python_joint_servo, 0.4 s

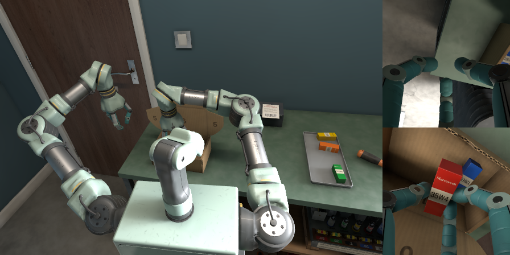R joints 109 -5 -83 82 -121 121 144, 450 117 925, 12 -2 -99, 14 99 0, 21, tips 0 -29 146, 14 8 142, -5 10 144. L joints 127 56 -101 95 -115 130 -54, 465 347 993, 7 -4 -100, 67 -74 8, 26, tips 0 21 146, 18 -11 147, -18 -10 147. Torso joints 174. Base. Camera -300 -118 1580, 78 17 -61, 15 -99 -9
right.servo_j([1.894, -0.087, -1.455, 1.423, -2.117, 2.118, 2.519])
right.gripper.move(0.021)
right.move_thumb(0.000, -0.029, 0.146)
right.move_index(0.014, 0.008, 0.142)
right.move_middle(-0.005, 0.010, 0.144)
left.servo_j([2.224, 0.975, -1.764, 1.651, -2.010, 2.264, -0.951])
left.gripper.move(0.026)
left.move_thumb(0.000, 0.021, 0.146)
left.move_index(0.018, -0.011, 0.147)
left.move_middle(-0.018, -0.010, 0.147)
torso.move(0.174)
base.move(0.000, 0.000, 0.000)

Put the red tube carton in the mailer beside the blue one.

right.servo_j([1.863, -0.082, -1.462, 1.449, -2.134, 2.100, 2.546])
right.gripper.move(0.006)
right.move_thumb(0.000, -0.020, 0.143)
right.move_middle(-0.001, 0.001, 0.140)
left.move_index(0.018, -0.010, 0.147)
